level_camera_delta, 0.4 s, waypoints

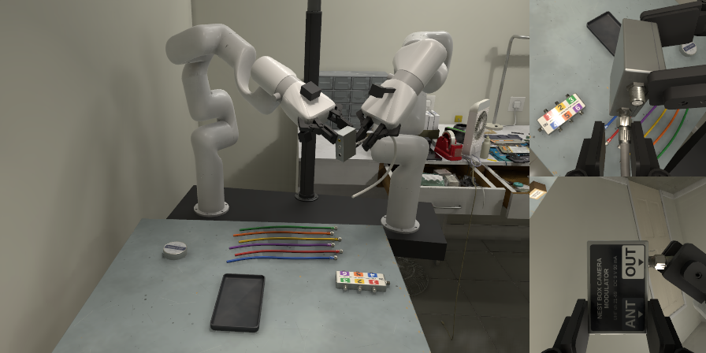R 167 295 998, 65 41 -64, 75 -21 62, 44. L 243 322 1018, -61 72 -33, -66 -22 72, 20. Camera 665, 0 38 92, 100 0 0

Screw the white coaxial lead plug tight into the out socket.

R500500500500500500490 L503509498581478566500
